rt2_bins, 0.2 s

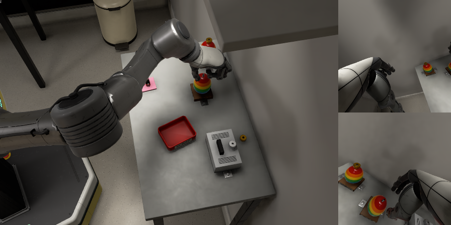R 724 -289 123, 2 0 -100, 94 -35 2, 47, tips 13 19 134, 26 82 135, 7 83 135, -11 44 71. L 674 4 313, 0 0 -100, -100 0 0, 104, tips 9 10 133, 25 -112 135, 7 -113 135, -11 -113 131. Base. Camera 338 -782 969, 23 45 -87, 88 -47 -1

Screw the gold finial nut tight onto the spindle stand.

0 130 105 122 127 129 101 142 128 128 128 128 128 128 128 128 128 128 128 128 128 128 128 128 128 128 0 128 128 128 128 128 128 128 128 128 128 128 128 128 128 128
